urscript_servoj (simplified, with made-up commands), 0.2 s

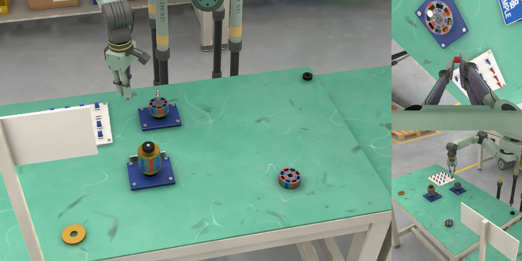R joints 103 108 -83 111 -71 90 -47, 543 -320 116, 0 0 -100, 82 -57 0, 12. Torso joints 618. Base. Camera 1831 -388 1088, -73 16 -67, 21 98 0
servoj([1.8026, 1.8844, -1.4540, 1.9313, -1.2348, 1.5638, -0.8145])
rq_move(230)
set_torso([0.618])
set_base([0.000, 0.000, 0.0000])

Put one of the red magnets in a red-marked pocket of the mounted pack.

servoj([1.7815, 1.8794, -1.4227, 1.9576, -1.2290, 1.5843, -0.9319])
rq_move(240)
set_base([0.000, 0.000, -0.0001])
